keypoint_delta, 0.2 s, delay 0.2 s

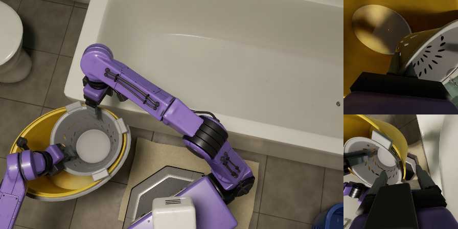R -208 984 252, -13 95 -28, 42 31 85, 80. L -322 1060 94, 28 94 22, 73 -35 59, 13. Camera 1715, 1 98 21, 100 -1 0

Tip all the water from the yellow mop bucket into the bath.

R494565481498499498500501497 L500496498492502494512494510
